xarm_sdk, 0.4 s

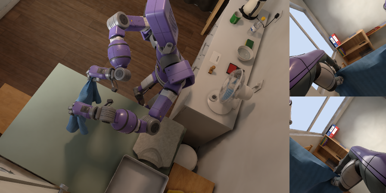R 513 54 1236, 33 -23 -92, 75 -53 40, 1, tips 17 32 124, 22 49 125, 4 48 126, -13 47 122. L 626 215 1236, 33 -23 -92, -75 53 -40, 0, tips 20 -44 121, 26 -60 126, 4 -59 126, -13 -53 122. Base. Camera 611 662 2426, -27 -32 -91, -93 33 16
right.set_servo_cartesian([513.2, 54.4, 1235.9, 156.4, 0.3, 54.9])
right.set_gripper_position(13)
right.move_thumb(16.8, 32.4, 123.8)
right.move_index(21.6, 49.2, 125.3)
right.move_middle(3.6, 48.4, 126.2)
right.move_ring(-12.7, 47.3, 121.6)
left.set_servo_cartesian([625.8, 215.5, 1235.7, -156.4, -0.1, -125.1])
left.set_gripper_position(2)
left.move_thumb(20.1, -44.3, 121.4)
left.move_index(26.0, -60.3, 126.1)
left.move_middle(3.7, -58.7, 125.8)
left.move_ring(-12.8, -52.7, 122.3)
base.move(0.0, 0.0, 0.0)

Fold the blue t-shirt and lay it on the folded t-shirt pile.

right.set_servo_cartesian([519.9, 41.2, 1239.6, 154.4, 0.1, 66.4])
right.set_gripper_position(0)
right.move_thumb(19.4, 66.2, 108.6)
right.move_index(18.0, 27.1, 113.8)
right.move_middle(5.5, 35.8, 119.1)
right.move_ring(-12.7, 47.1, 121.5)
left.set_servo_cartesian([598.2, 221.7, 1240.6, -154.2, 0.0, -113.6])
left.set_gripper_position(0)
left.move_thumb(19.4, -68.6, 108.3)
left.move_index(20.2, -38.7, 116.7)
left.move_middle(4.7, -47.2, 120.3)
left.move_ring(-12.6, -51.6, 121.9)
base.move(0.1, -0.1, 0.0)
